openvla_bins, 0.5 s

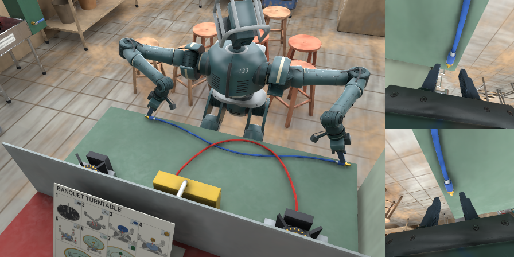R -206 -88 1481, -39 52 76, -36 67 -65, 40. L 628 114 1233, 46 72 51, 35 -68 64, 40. Base. Camera 1033, -4 -71 -71

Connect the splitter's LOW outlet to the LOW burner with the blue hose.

129 150 148 129 128 128 92 129 147 147 127 127 129 93 128 128 128
